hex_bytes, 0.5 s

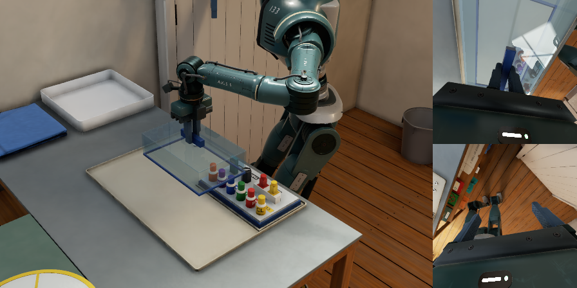R -7 635 2004, 0 100 0, -3 0 100, 110. L -65 780 1294, 0 100 -1, 77 0 64, 15. Base. Camera 985, 0 53 85, 100 0 0

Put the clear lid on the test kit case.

800800800800800800000442C2181E800800800FF7800800800
